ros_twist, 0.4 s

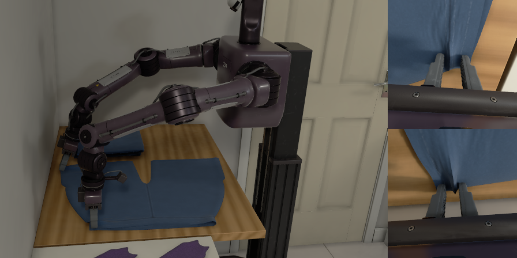R 695 -150 17, 35 0 -94, 0 100 0, 19. L 576 238 15, 0 0 -100, 0 100 0, 24. Base. Camera 551 1460 813, -20 -91 -37, -98 20 6

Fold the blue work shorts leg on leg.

right_twist: {linear: {x: 0.002, y: 0.010, z: 0.000}, angular: {x: 0.01, y: 0.00, z: 0.00}}
right_gripper: {position: 0.008}
left_twist: {linear: {x: -0.001, y: -0.010, z: -0.002}, angular: {x: 0.01, y: 0.01, z: 0.00}}
left_gripper: {position: 0.011}
cmd_vel: {linear: {x: 0.000, y: 0.000}, angular: {z: 0.000}}
